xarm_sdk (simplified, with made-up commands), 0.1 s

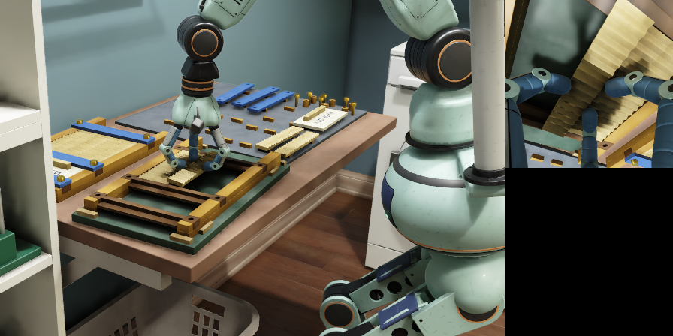R 423 159 53, 4 -1 -100, 96 -27 4, 39, tips 0 -29 134, 22 14 132, -22 14 133. Base. Camera 148 1351 550, 12 -92 -38, -99 -15 4
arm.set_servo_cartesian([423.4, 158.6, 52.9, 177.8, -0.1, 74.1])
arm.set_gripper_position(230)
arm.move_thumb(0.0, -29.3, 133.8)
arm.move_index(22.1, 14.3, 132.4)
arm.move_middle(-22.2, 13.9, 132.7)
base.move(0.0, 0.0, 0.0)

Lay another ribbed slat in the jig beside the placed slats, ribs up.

arm.set_servo_cartesian([423.6, 158.3, 45.4, 177.9, -0.1, 74.0])
arm.set_gripper_position(141)
arm.move_thumb(0.0, -23.7, 131.5)
arm.move_index(20.8, 10.7, 131.4)
arm.move_middle(-21.6, 10.3, 131.7)
base.move(0.0, -0.2, 0.0)
